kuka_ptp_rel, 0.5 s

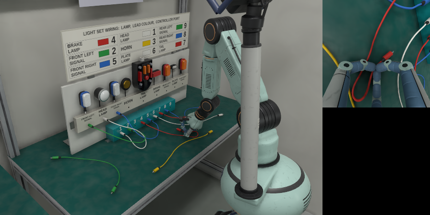R joints 25 30 142 -27 -33 66, 364 -137 9, 52 -3 -86, 39 -88 26, 2, tips 0 -10 132, 7 4 131, -7 6 132. Torso joints 254. Base. Camera -292 937 774, 54 -71 -44, -79 -62 2

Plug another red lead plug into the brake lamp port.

PTP_REL {A1 0.00, A2 0.02, A3 0.03, A4 0.04, A5 -0.05, A6 -0.05}
GRIP(27.9)
SET_thumb({thumb_x 0.0, thumb_y -5.2, thumb_z 0.2})
SET_index({index_x 3.6, index_y 2.1, index_z 0.8})
SET_middle({middle_x -7.1, middle_y 3.3, middle_z -0.1})
